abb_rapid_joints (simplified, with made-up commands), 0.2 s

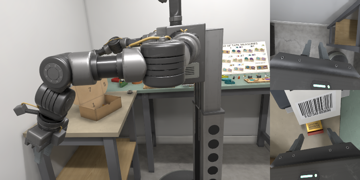R joints 91 30 -126 43 -66 26 -62, 644 -458 919, 0 0 -100, -17 -99 0, 80. L joints 93 73 -91 83 -64 4 -97, 575 562 1040, 44 -15 -88, -32 -95 0, 26. Torso joints 796. Base. Camera 274 1050 1365, 2 -95 -30, -100 1 -10
T_ROB_R: MoveAbsJ [91.3,29.7,-125.5,42.7,-65.7,25.7,-62.1], v10, fine, tool0;
T_ROB_R: g_MoveTo 80.2;
T_ROB_L: MoveAbsJ [92.6,72.6,-91.2,83.2,-63.5,4.5,-97.0], v10, fine, tool0;
T_ROB_L: g_MoveTo 26.0;
Set_torso [795.8];
Set_base [0.0,0.0,0.0];

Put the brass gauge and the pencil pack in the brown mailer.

T_ROB_R: MoveAbsJ [88.7,28.6,-126.0,39.9,-63.9,26.4,-62.3], v100, fine, tool0;
T_ROB_R: g_MoveTo 74.3;
Set_base [-0.1,0.0,0.0];
